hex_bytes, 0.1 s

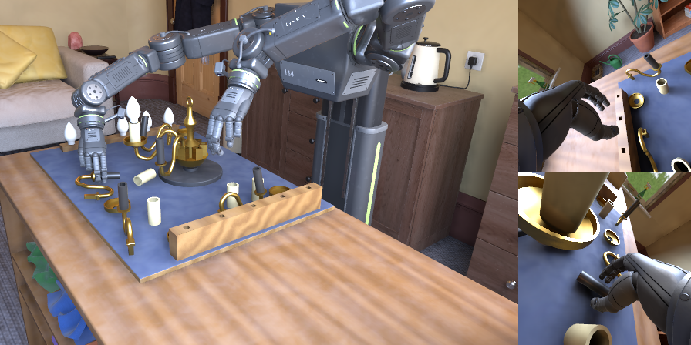R -377 492 1073, 0 100 2, 31 2 -95, 36, tips 12 15 105, 19 63 106, 5 63 105, -8 33 55, -18 33 50. L -56 324 866, 0 100 0, 45 0 89, 36, tips 13 -15 105, 20 -64 106, 5 -64 105, -8 -34 56, -18 -33 50. Base. Camera 521, 2 40 92, 100 -4 0

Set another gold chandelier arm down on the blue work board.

8087F680480C7937E88D58008008008008008008008008008008008008008008008008008008008008008BF800800800800800800800800800800800800800800800800800800
